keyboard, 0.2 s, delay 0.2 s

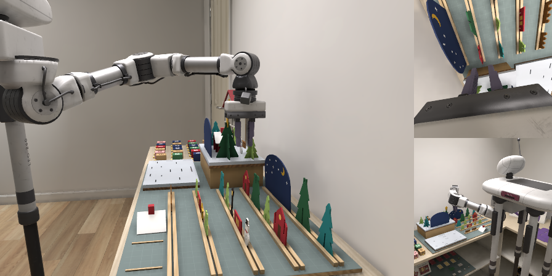R 108 161 828, -1 100 0, -99 -1 -12, 24. Base. Camera 334, 0 17 98, 100 1 0

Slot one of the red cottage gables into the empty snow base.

> a1 f10 w1
